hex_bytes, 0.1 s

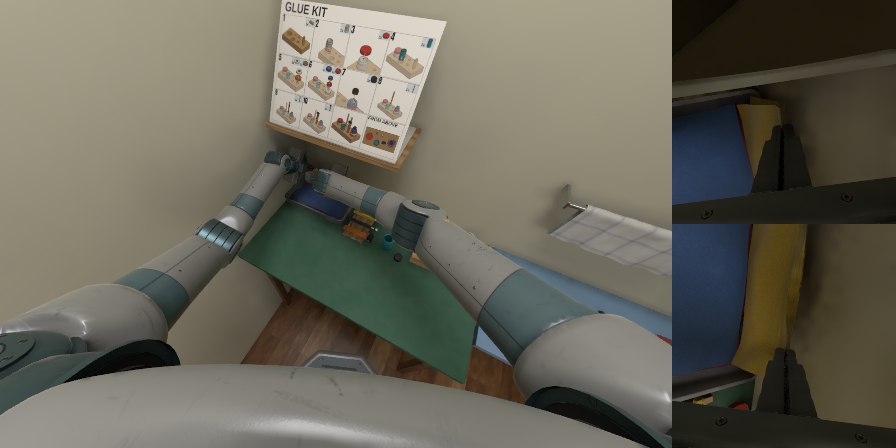R 39 687 711, 28 66 70, 31 -75 58, 2. L -115 677 785, 31 66 68, 32 -75 58, 2. Base. Head 6 54. Camera 798, 0 81 58, 100 0 0

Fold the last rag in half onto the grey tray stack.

8017D87E081E7FD811FA38057DC7F280E7FF800FAF800800800800800
